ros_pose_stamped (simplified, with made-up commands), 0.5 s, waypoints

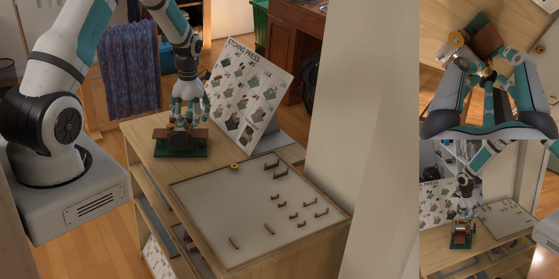R 572 243 142, 0 0 -100, -66 -75 0, 34, tips 0 -26 147, 45 -21 152, 14 21 147, -15 20 147, -25 -8 147. Base. Camera -127 -704 842, 53 64 -55, 77 -64 -1
pose: {position: {x: 0.5720, y: 0.2431, z: 0.1419}, orientation: {x: 0.935, y: -0.354, z: 0.000, w: 0.001}}
gripper: {position: 0.0342}
thumb: {thumb_x: 0.0000, thumb_y: -0.0256, thumb_z: 0.1467}
index: {index_x: 0.0455, index_y: -0.0214, index_z: 0.1523}
middle: {middle_x: 0.0136, middle_y: 0.0206, middle_z: 0.1469}
ring: {ring_x: -0.0150, ring_y: 0.0198, ring_z: 0.1470}
little: {little_x: -0.0253, little_y: -0.0075, little_z: 0.1468}
base: {forward: 0.0000, left: 0.0000, turn_left: 0.000}

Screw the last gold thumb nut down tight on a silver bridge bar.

pose: {position: {x: 0.5872, y: 0.1939, z: 0.1444}, orientation: {x: 0.999, y: 0.037, z: 0.000, w: 0.001}}
gripper: {position: 0.0343}
thumb: {thumb_x: 0.0000, thumb_y: -0.0247, thumb_z: 0.1467}
index: {index_x: 0.0239, index_y: -0.0083, index_z: 0.1466}
middle: {middle_x: 0.0135, middle_y: 0.0205, middle_z: 0.1470}
ring: {ring_x: -0.0148, ring_y: 0.0198, ring_z: 0.1471}
little: {little_x: -0.0239, little_y: -0.0075, little_z: 0.1468}
base: {forward: 0.0001, left: 0.0000, turn_left: 0.000}
